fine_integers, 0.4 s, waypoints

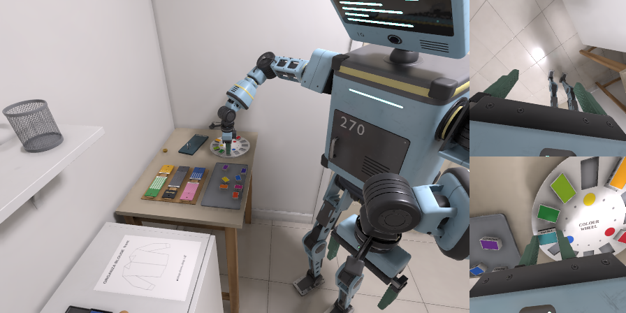R 260 -603 37, 0 1 -100, -58 -81 0, 35. L 471 274 288, 0 0 -100, 0 -100 0, 110. Base. Camera 819 390 786, -42 -70 -57, -85 53 -3
25961,-60272,3712,-29868,9600,64,3544,47101,27386,28750,31416,17,1,11000,0,0,0

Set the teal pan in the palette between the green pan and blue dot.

25960,-60288,2756,-29876,9600,58,4644,47102,27376,28748,31416,16,0,11000,-11,-2,-2
